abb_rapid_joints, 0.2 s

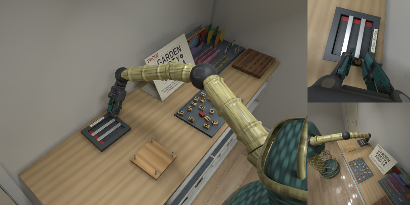R joints 103 22 42 53 -25 -60 -81, 990 -190 91, 0 41 -91, 100 -6 -3, 31. Torso joints 697. Base. Camera 124 343 1149, 50 -50 -71, -70 -71 1
MoveAbsJ [102.6,21.5,41.6,53.1,-24.8,-60.4,-81.2], vmax, fine, tool0;
g_MoveTo 31.0;
Set_torso [696.5];
Set_base [0.0,0.0,0.0];

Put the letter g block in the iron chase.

MoveAbsJ [99.7,19.3,43.3,47.5,-24.2,-62.9,-85.5], vmax, fine, tool0;
g_MoveTo 23.0;
Set_base [0.1,0.0,0.0];
